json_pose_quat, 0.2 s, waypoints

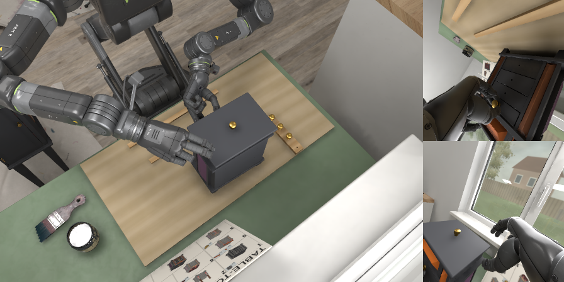R 619 -189 1087, 35 50 -79, 79 29 53, 60, tips 15 9 125, 24 84 125, 7 84 126, -10 40 66, -22 39 59. L 531 -70 970, 99 -3 10, -2 87 48, 11, tips 16 -34 124, 24 -59 125, 6 -59 125, -10 -40 58, -21 -40 53. Base. Camera 926 -383 1887, -34 26 -90, 59 80 1
{"right": {"position": [0.619, -0.189, 1.087], "rotation": [0.017, 0.501, 0.804, 0.320], "gripper": 0.060, "thumb": [0.015, 0.009, 0.125], "index": [0.024, 0.084, 0.125], "middle": [0.007, 0.084, 0.126], "ring": [-0.010, 0.040, 0.066], "little": [-0.022, 0.039, 0.059]}, "left": {"position": [0.531, -0.070, 0.970], "rotation": [0.720, 0.179, 0.647, 0.175], "gripper": 0.011, "thumb": [0.016, -0.034, 0.124], "index": [0.024, -0.059, 0.125], "middle": [0.006, -0.059, 0.125], "ring": [-0.010, -0.040, 0.058], "little": [-0.021, -0.040, 0.053]}, "base": [0.000, 0.000, 0.000]}

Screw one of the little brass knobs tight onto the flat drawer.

{"right": {"position": [0.620, -0.189, 1.087], "rotation": [0.018, 0.501, 0.803, 0.322], "thumb": [0.014, 0.009, 0.125], "index": [0.024, 0.085, 0.125], "little": [-0.021, 0.039, 0.059]}, "left": {"position": [0.532, -0.071, 0.971], "rotation": [0.667, 0.334, 0.585, 0.319], "gripper": 0.000, "thumb": [0.017, -0.050, 0.119], "index": [0.022, -0.050, 0.122], "middle": [0.006, -0.053, 0.122], "ring": [-0.010, -0.041, 0.057]}}
